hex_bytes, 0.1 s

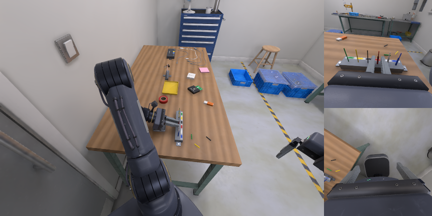R 419 407 140, 0 100 0, 56 0 -83, 110. L 78 551 430, 96 27 -11, -11 0 -99, 15. Camera 1398, 0 71 70, 100 0 0

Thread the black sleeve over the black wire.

8008008008008008000008808057E07D4789831DC1
